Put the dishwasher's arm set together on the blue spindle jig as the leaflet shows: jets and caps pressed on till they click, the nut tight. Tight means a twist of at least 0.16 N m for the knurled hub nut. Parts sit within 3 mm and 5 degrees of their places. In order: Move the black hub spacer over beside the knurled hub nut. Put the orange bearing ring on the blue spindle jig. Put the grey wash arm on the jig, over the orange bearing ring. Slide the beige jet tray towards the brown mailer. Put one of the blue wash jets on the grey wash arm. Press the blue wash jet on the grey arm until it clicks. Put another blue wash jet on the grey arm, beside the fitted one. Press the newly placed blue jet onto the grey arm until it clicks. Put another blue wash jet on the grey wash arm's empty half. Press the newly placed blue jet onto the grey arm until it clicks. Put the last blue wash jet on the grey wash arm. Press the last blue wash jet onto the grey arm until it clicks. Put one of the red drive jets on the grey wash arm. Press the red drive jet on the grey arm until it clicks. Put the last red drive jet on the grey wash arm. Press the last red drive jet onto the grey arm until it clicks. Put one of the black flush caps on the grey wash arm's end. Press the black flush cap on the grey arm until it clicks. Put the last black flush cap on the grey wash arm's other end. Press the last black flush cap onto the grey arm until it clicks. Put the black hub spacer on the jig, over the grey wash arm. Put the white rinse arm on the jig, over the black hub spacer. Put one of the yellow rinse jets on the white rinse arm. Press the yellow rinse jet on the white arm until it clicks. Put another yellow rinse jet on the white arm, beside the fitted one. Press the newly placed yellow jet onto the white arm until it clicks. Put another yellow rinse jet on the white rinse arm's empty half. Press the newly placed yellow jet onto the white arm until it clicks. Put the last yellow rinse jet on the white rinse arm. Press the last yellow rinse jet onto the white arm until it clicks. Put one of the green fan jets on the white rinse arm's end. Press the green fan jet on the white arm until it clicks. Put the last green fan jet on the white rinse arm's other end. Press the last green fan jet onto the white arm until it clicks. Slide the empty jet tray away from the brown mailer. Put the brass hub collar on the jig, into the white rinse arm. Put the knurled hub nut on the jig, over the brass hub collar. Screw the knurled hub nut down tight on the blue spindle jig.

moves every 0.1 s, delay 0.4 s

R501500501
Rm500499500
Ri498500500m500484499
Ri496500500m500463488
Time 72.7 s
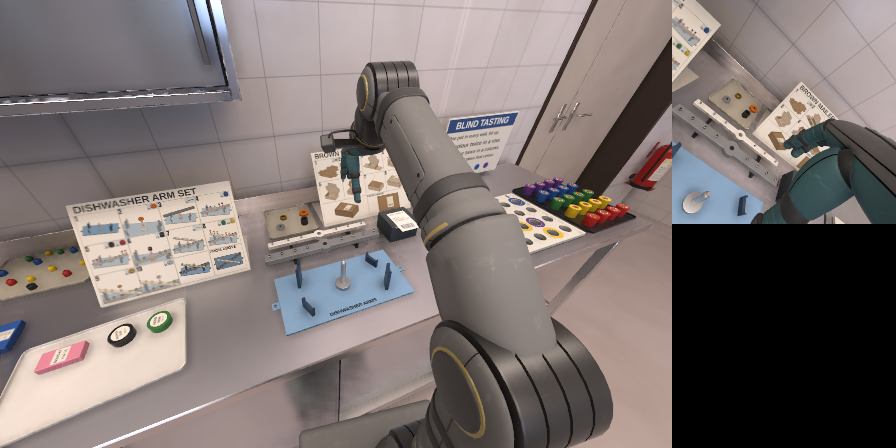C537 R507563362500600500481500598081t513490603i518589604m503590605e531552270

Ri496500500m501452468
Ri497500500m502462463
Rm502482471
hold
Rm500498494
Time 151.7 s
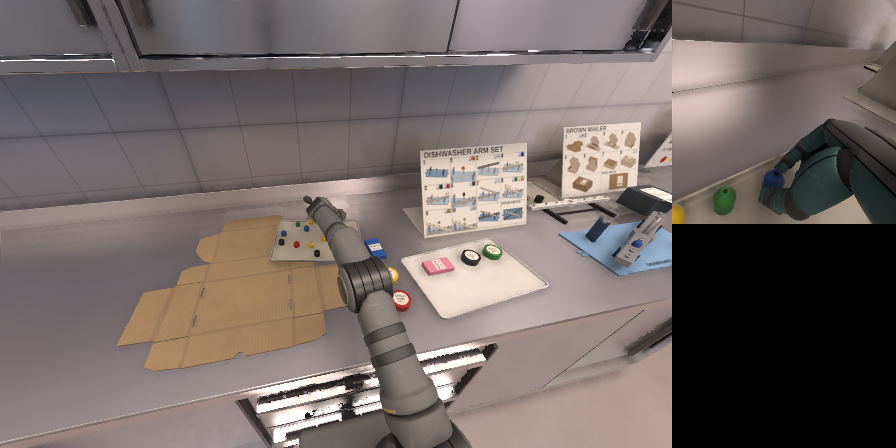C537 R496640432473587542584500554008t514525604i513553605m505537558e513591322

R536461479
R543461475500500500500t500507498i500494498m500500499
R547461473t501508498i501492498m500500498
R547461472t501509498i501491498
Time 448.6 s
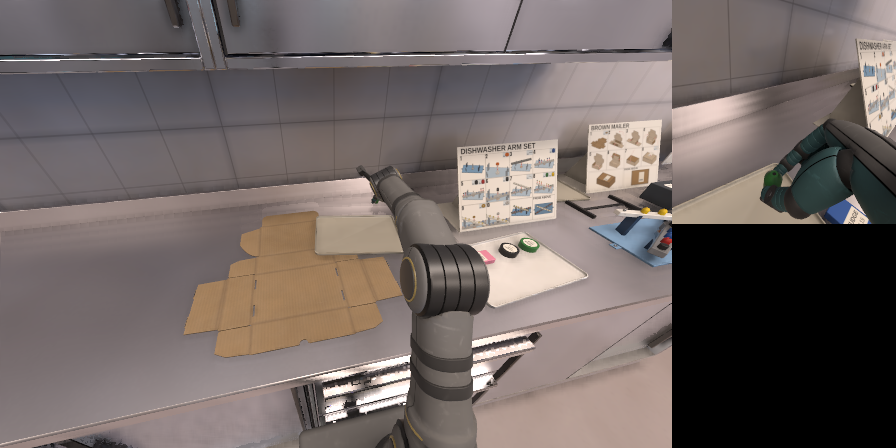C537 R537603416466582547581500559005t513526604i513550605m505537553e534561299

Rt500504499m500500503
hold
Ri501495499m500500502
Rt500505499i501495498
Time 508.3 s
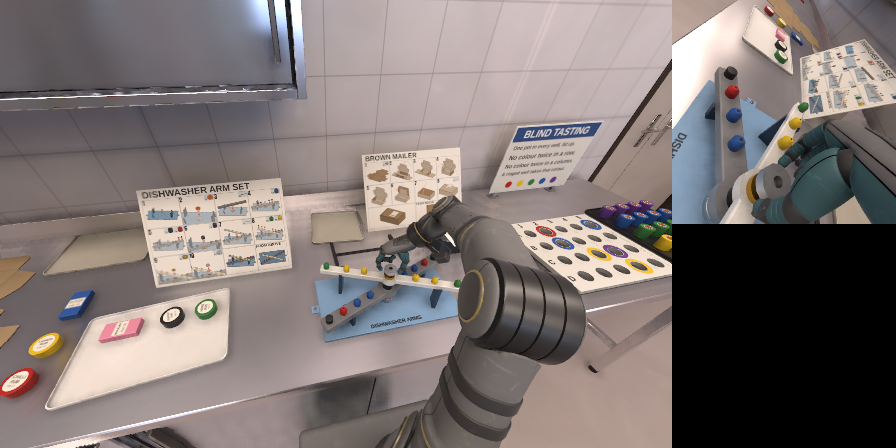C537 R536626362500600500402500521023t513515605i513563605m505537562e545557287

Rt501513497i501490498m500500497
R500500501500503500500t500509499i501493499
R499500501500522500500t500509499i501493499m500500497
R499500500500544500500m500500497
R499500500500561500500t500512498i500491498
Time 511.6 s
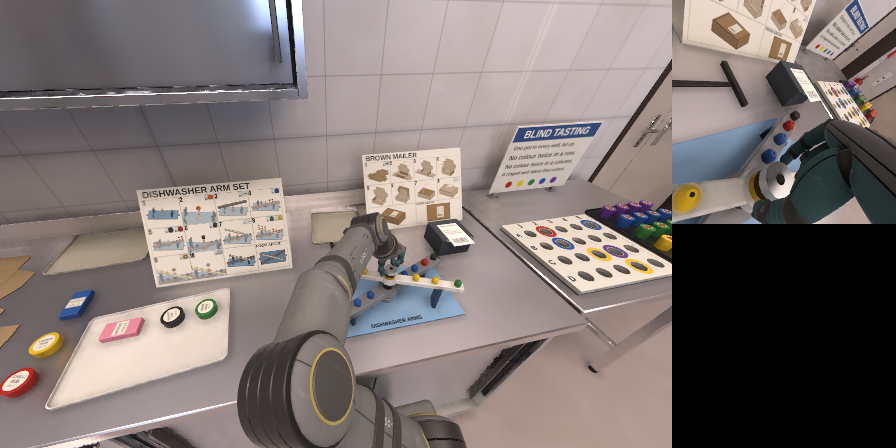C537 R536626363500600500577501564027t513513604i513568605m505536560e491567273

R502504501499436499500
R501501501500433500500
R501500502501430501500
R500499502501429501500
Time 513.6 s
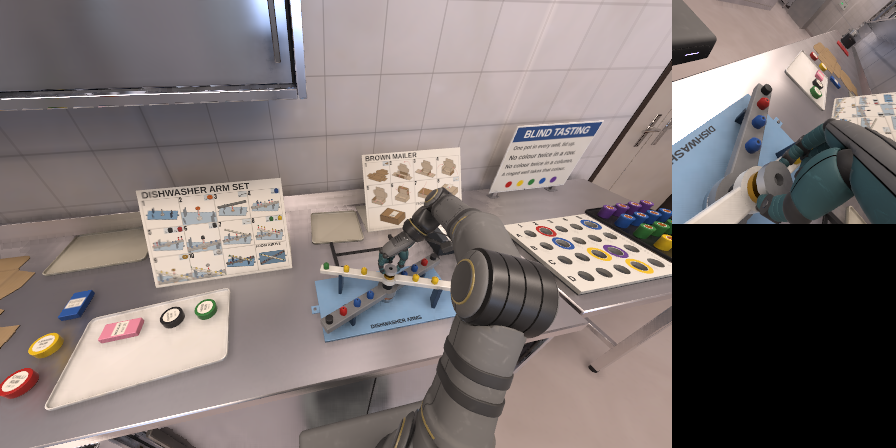C537 R536627362500600500400500494016t512518604i514557605m505536559e546560293

R500500499501571500500t505519495i501485495m500500497
R500499499501571500500t505517496i502486496
R499499500501569501500t505515496i502486496e461500466
R498498500502566500500t504514497i502486496m500501499e453505478
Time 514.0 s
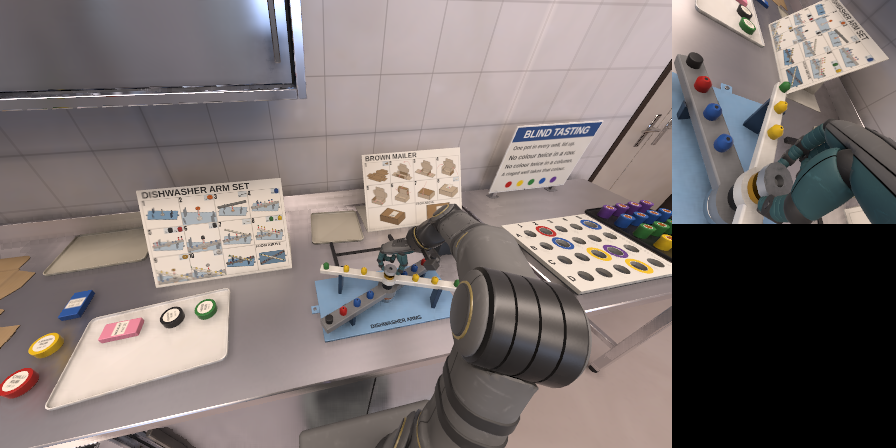C537 R536627363501600500425501566016t511518604i513557605m505536556e536554277

R498498500502564500500t504513497m500501499
R498498500501565499500i502485496e425520502
R498499501501568499500
R499501501500570499500
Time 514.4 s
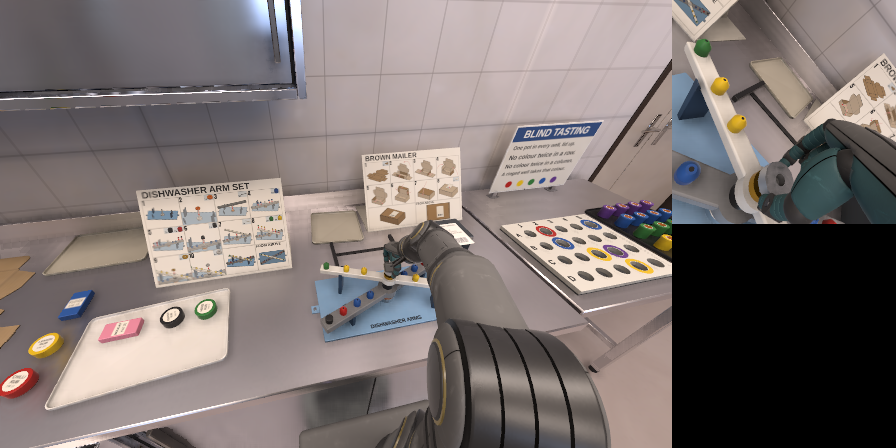C537 R536627362500600499496501600016t512520604i513559605m505537554e524553265

R499502501500571499500
R499502500500571499500t505511498i502485496
R499502500500572499500i502484495
R499502501499572500500t504512497i502483495
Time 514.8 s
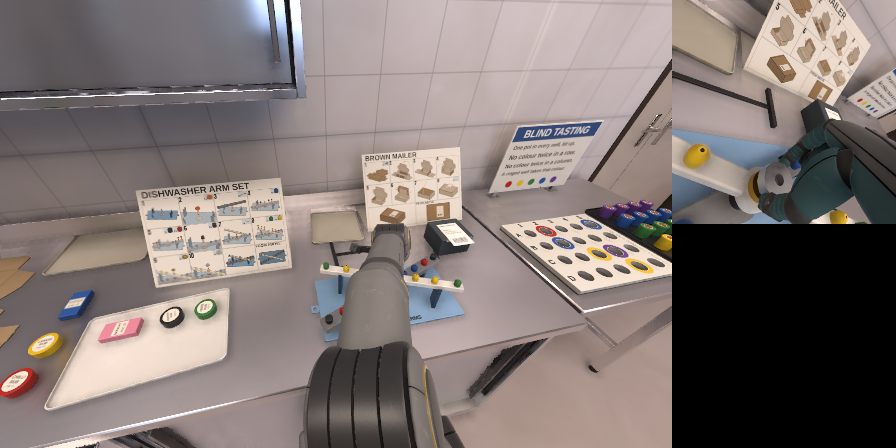C537 R536626362499600500559500581016t512520604i513560605m505537553e506558265

R499502501499563500500t501507499i501489498
R499502501499542500500t499501500i500498500
Rt499499500i500501500
R499501500t499498500i500501500
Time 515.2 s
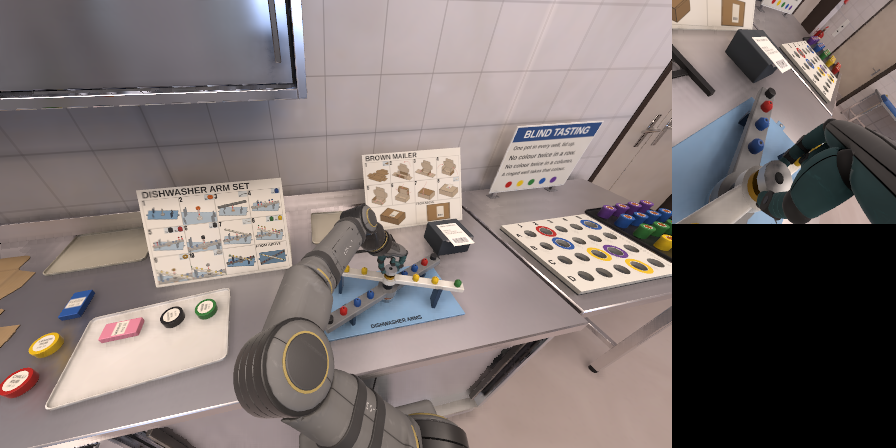C537 R536626362500600501599500511016t514520604i513560605m505537553e485574280

R499501500500493500500t500498500i500502500
R500500500500470500500t500497500i500502500
R500499500500455500500t500494500i500505500m500499503
R500499499499456500500m500500505
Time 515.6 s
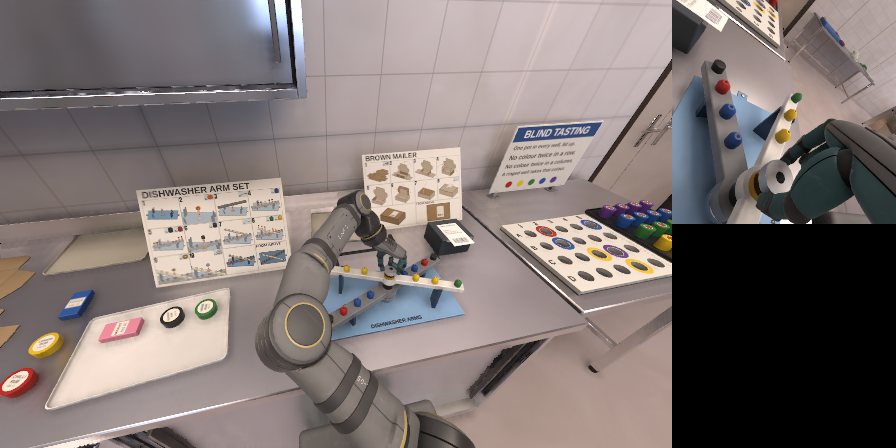C537 R536627362500600500594500465018t513519604i513562606m505537553e484584295

R500500500499465499500i500502500m500500505
R500500501500472500500m500500505
R501500501500476500500t500499500m500500505
R501500500500477500500t500499500
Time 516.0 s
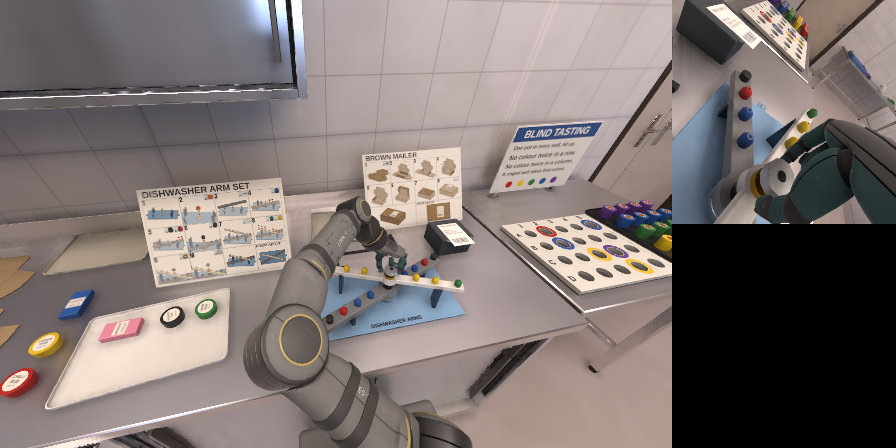C537 R536627363500600500600500498023t513516604i513565606m505537554e484580288

R501499500500471500500
R501498500500457500500m500500501
R501498500500443500500e555458466
R501499500500434500500
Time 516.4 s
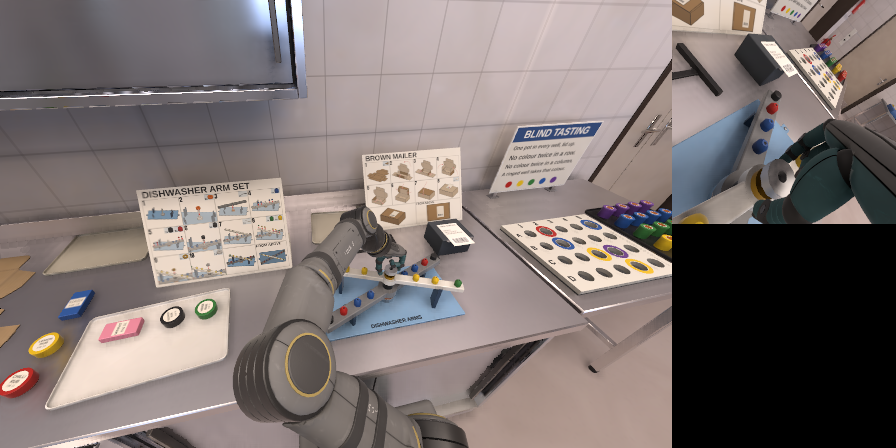C537 R536627363500600500595500531026t513513604i513567606m505537561e486573279

R501501500500433500500
R501504501500436500500
R502506501499438499500
R502505501499437499500
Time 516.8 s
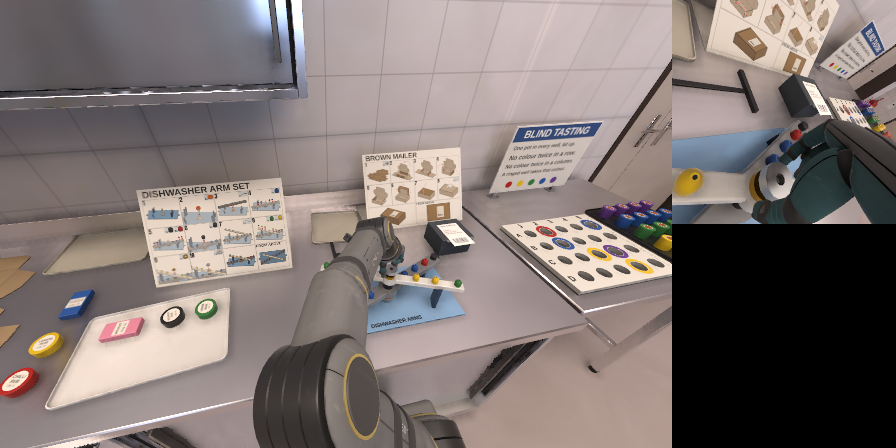C537 R536626362500600500567500574027t513512604i513567606m505537562e496563270

R502502501500434500500
R501500502501431501500
R500498502501429501500
R500498502501429501500
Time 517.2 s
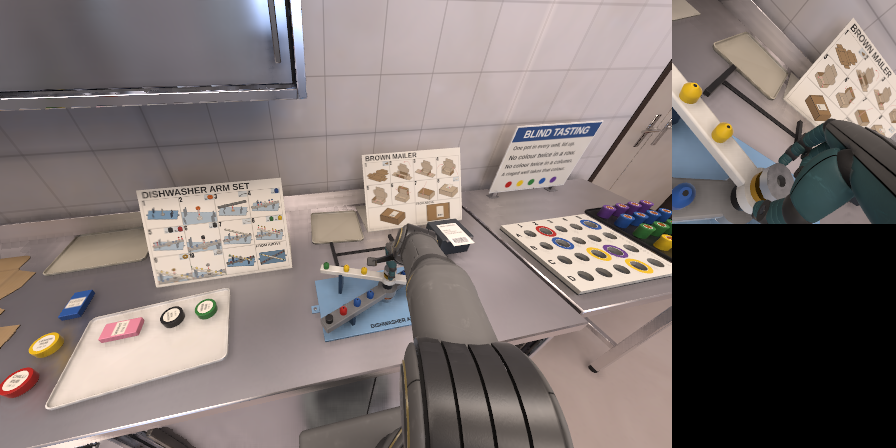C537 R536627362500600499489501599027t513512604i513567606m505537562e526553265

R501498501500429501500t500502500i500498500
R501498501500429501500t500505500i500495500
R502498500500432501500i500495500
R502499500500451500500t500504500i500494500
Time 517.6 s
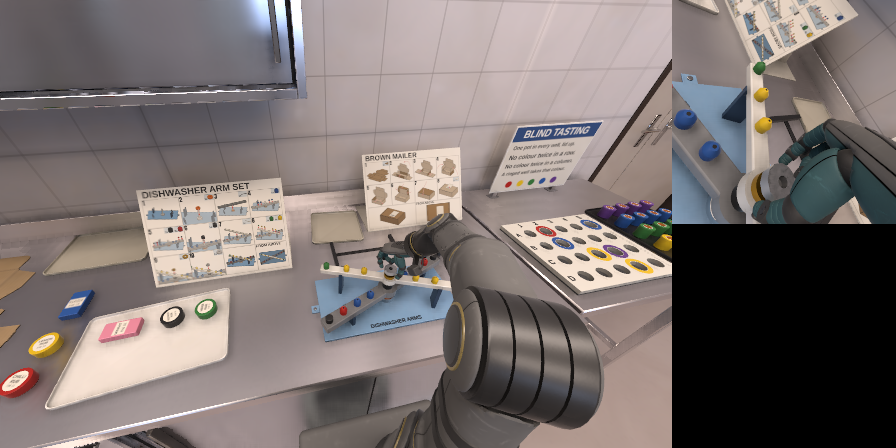C537 R535627362501600500420501561027t513512604i513567606m505537562e538554279

R501499500499473500500t500501500i500498500
Rt500507499i500493498m500500499
Rt501514497i502486496m500500497
Rt500512497i501489497
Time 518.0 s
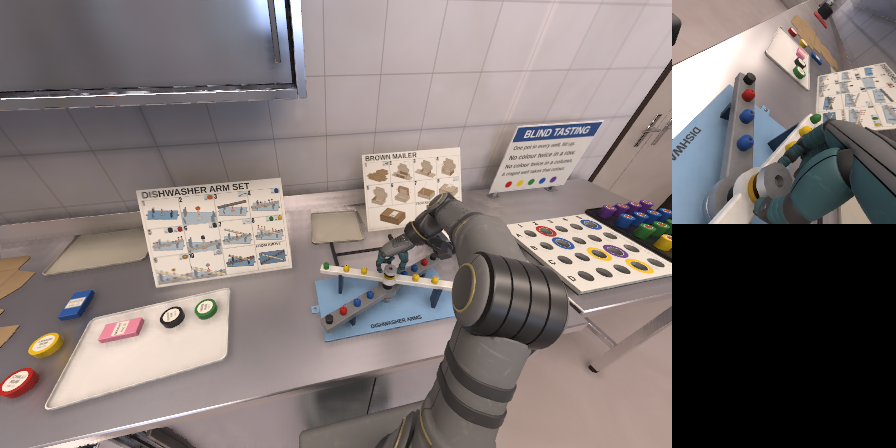C537 R536627362500600500400500495022t513515604i513562606m505537562e545559291

Rt500513498i501490498m500500497
Ri501490498m500500497
Rt500513498i501489498
R500498500t500514497m500500497
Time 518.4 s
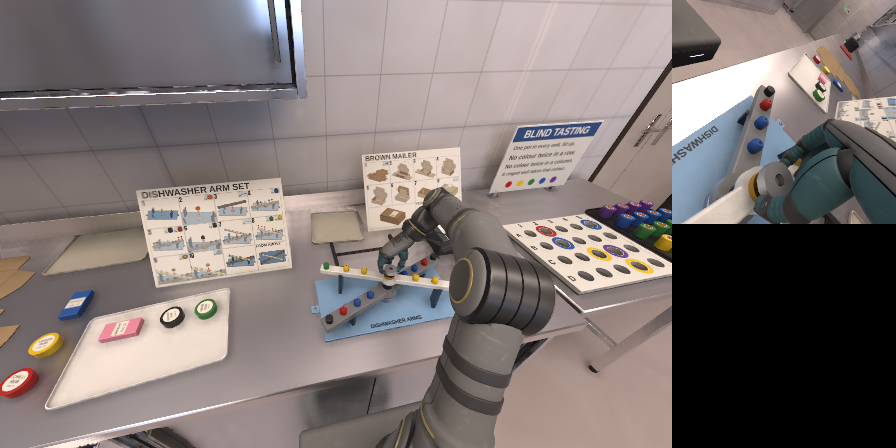C537 R536627362500600500402500480018t513517604i513558605m505537560e547562296

Ri502488497
Rm500500498
Rm500500498
hold
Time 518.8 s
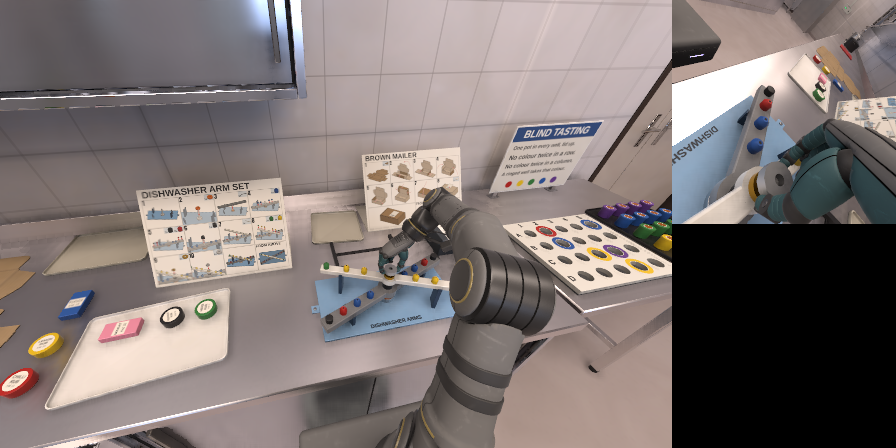C537 R536627362500600500402500480018t513517605i513558605m505537557e547562296

hold
R499498500501522500500t501514497m500501498
R499498500501545500500
R499498500501563500500t502515497i501488497
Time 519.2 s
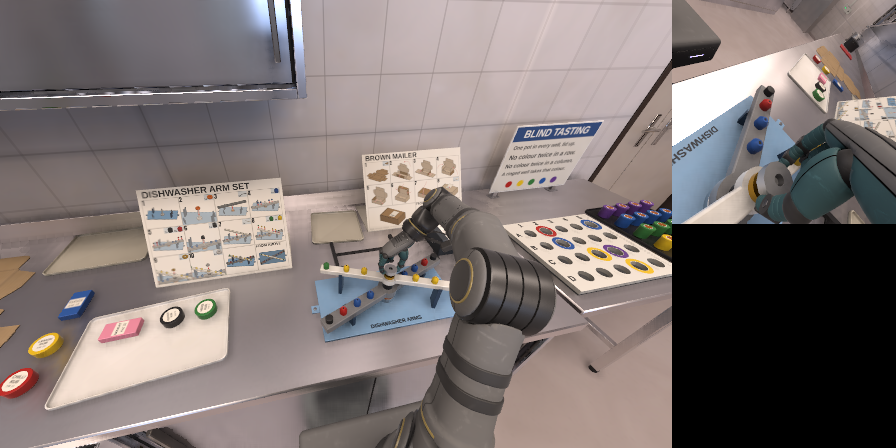C537 R536627362500600499402500480018t513517604i514558605m505537555e547562296

R500499500500569500500t503517496i501487496
R500499500500570500500t504519495i501485495
R500499500501571500500
R500498499501571500500t505521495i502484496
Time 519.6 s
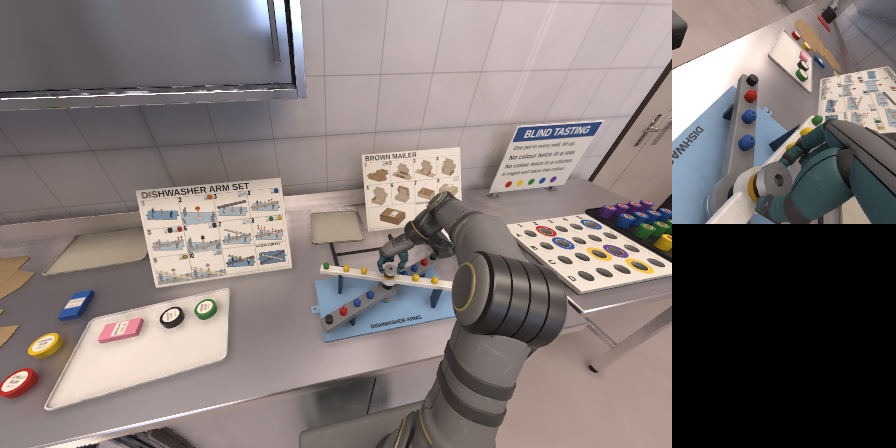C537 R536627362501600500400501510018t512517604i514557605m505538553e545559292

R499498499501570500500t505520495i502484496
R499498499502566500500e461501470
R498498500502563500500t505515496i501484495
R498498501502563500500t505512497i501486496e441511494
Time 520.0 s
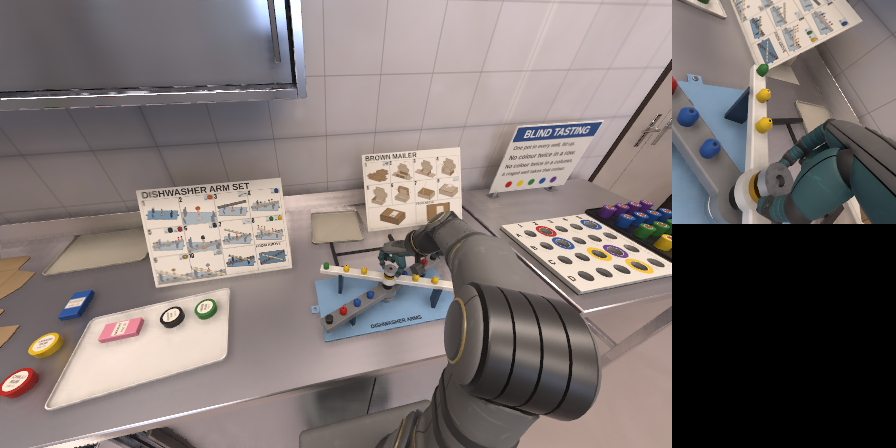C537 R536627363501600499439501579017t511518604i513557605m505538553e535553276

R498498501501565500500t505509498i501488497
R499499501501568499500t504507499i501490498e417532519
R500500501500570498500t503505499i501490498
R500502500499571498500
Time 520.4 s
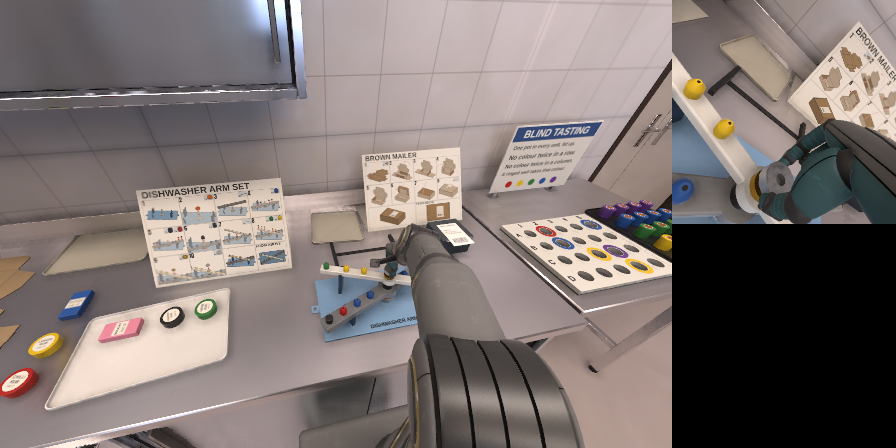C537 R536627362500600499511501599016t512520604i513560606m505538553e524553264

R500503500499571499500
R500503499500571500500t501504499
R500502499500571500500
R499502499499557500500t500502500i500495499
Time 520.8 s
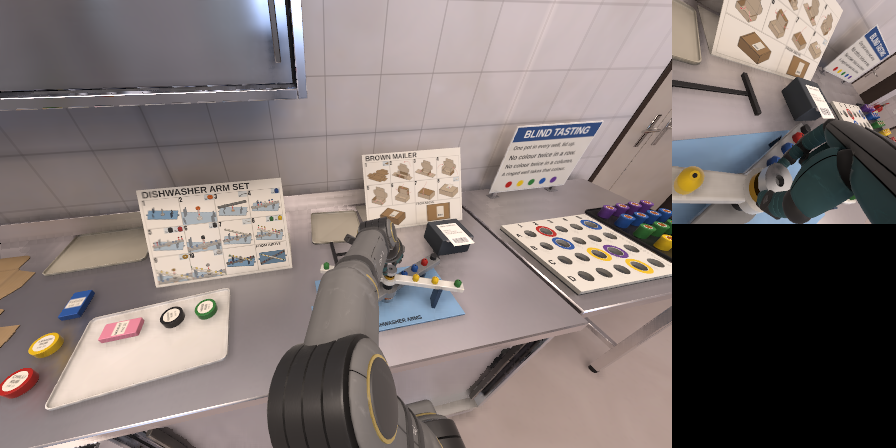C537 R536626363500600500584500554016t514521604i513561606m505538553e493565272

R499502499499535500500t499500500i500501500
R499502499499515500500t499499500
Rt499498500i500502500
R500499500499486500500t500497500i500501500
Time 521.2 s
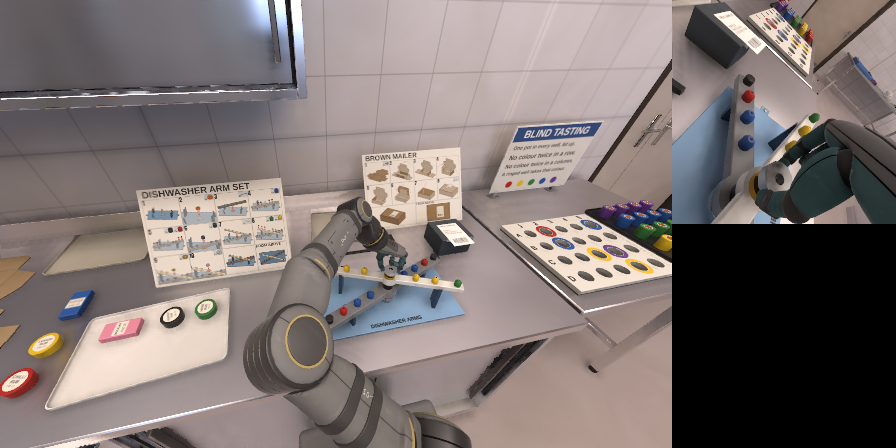C537 R536626363500600501597500478016t515521604i513561606m505538553e485580291

R500499501500463500500t500496500i500503500
R500498500500444500500t499494500i500505499m500499504
R500499500500434500500t499494500m500500505
R501499500500431500500m500500505
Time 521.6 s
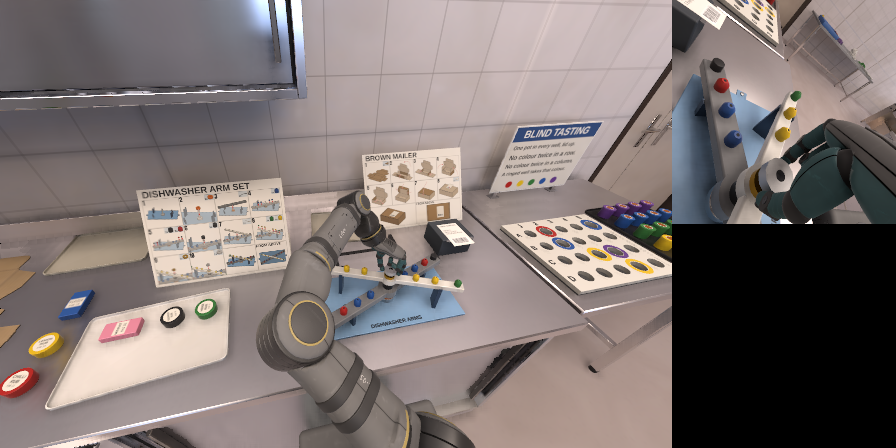C537 R536627362500600500594500466019t514520604i513563606m505538553e485582295

R501500500500429500500i500499500m500500505
R501500500500429499500t499499500m500500504
R500501500500430499500m500499504
R501503500500433499500
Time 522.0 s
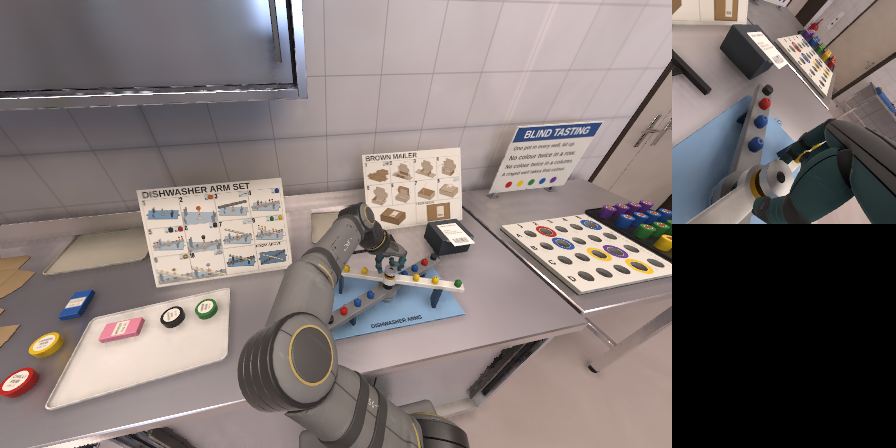C537 R536626363500600500596500527026t514514604i513568605m505537556e486574281

R501505500499438499500
R502505501499441499500
R502504501499439500500
R502501502500436500500
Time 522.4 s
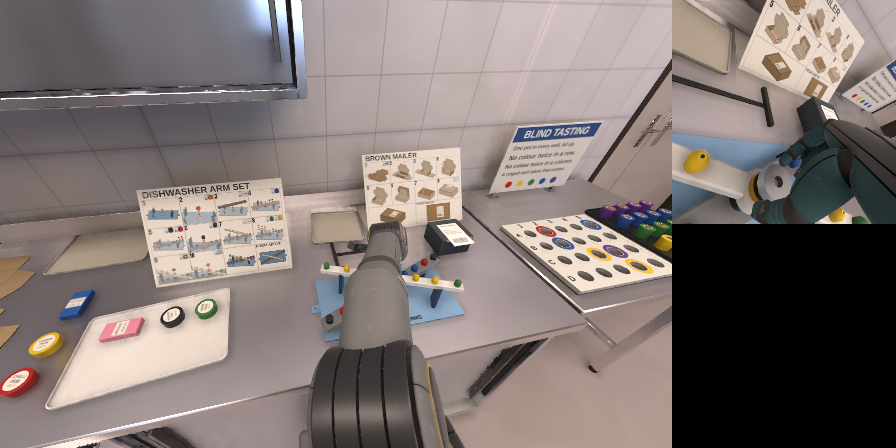C537 R535625363500600500546500589027t513512604i513567605m505537561e507557266

R501499502501432501500
R501498502501430501500
R501498502501429501500
R501498501500429501500t500503500i500497500
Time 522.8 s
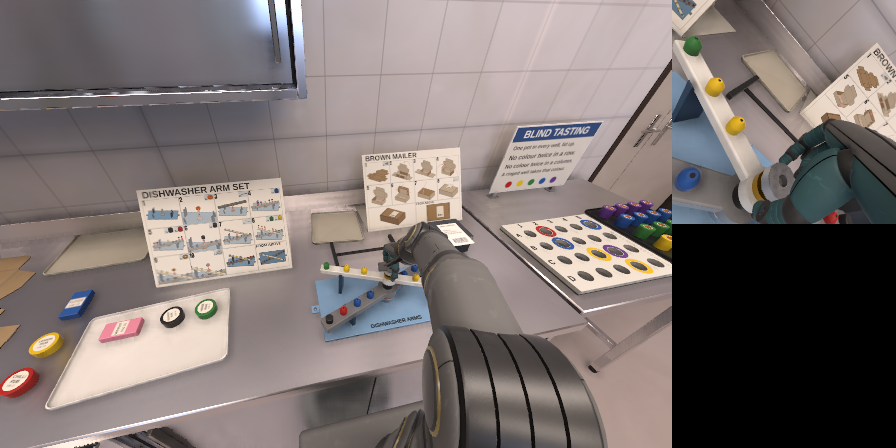C537 R536627362501600498477502597027t513512604i513566605m505536562e527552266

R501499500500429501500t500505500i500495500
R501499500500434501500
R501499500499453501500t500504500i500495500
R501499501499475500500t499499500i500495500
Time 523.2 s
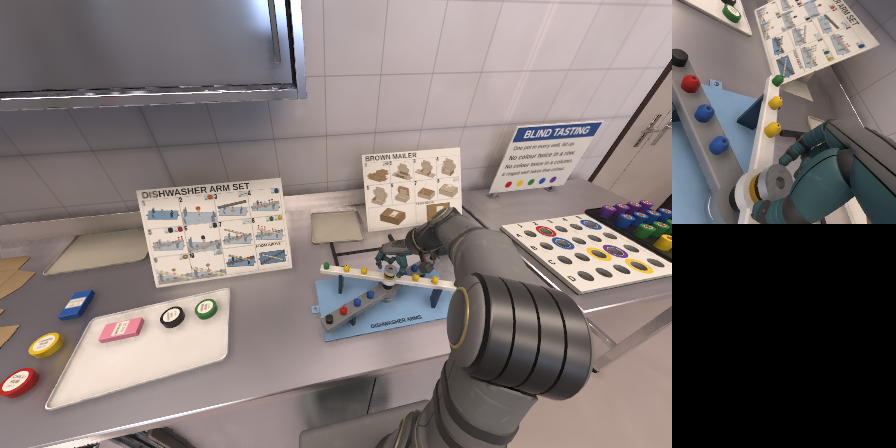C537 R535627363501600500409501541026t513512604i513566605m505536562e540555283

Rt499503500i500497500
R500499500t500509498i501492498m500500498
Rt501518496i502485495m500500497
Rt502521495i503482494
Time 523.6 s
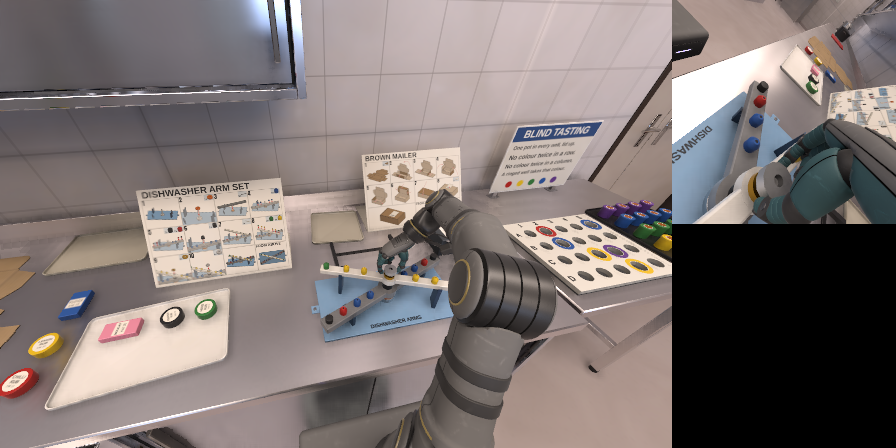C537 R536627362500600500401500484021t513515604i513561605m505536562e546561295

R500499500501512500500m500500497
R500499500501534500500t502521494i502481494m500500497
R500499499500554500500
R500499499500566500500t503521494m500500497
R500499500500569500500
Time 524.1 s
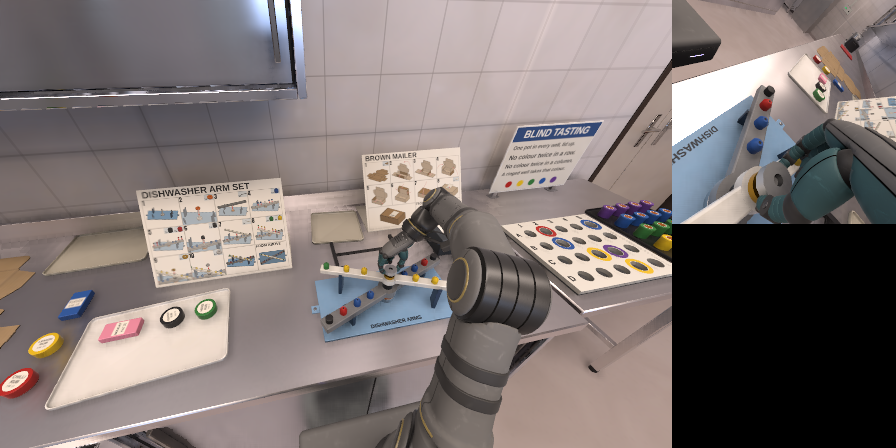C537 R536627362500600499402500480017t512518604i513557605m506537559e546562297

R500499500501571500500
R500499500501570500500t504520495i503483495m500500498
R499499499501569500500t504519495i503484495
R499499499502566501500t504517496i503485496m500501498e469499464
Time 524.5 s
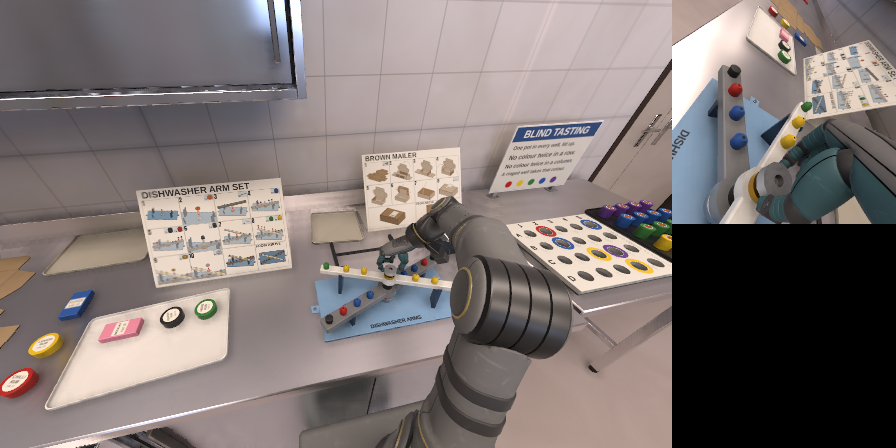C537 R536627363501600500404501529016t512518604i512557605m506537556e542557286

R498498499502562500500t503515496i502485496e463502475
R498498500502559500500t504514497i502485496
R497498500501560500500t504513497i501485496e446510497
R498498501501563500500t505512497i502486496
